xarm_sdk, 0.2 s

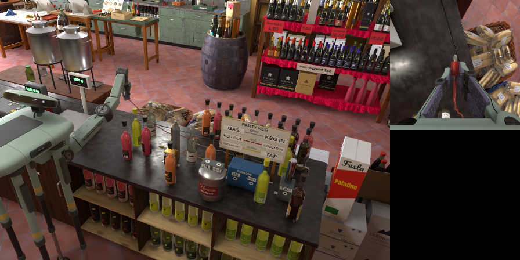R 934 51 230, 26 17 -95, 95 -25 21, 17. Base. Camera -753 -1344 1306, 76 36 -54, 44 -90 3
arm.set_servo_cartesian([933.6, 50.6, 230.2, 167.6, -12.9, 78.2])
arm.set_gripper_position(118)
base.move(0.0, 0.0, 0.0)

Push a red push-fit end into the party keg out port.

arm.set_servo_cartesian([924.4, 55.6, 282.1, 164.5, -14.9, 73.9])
arm.set_gripper_position(3)
base.move(-0.2, 0.0, 0.0)
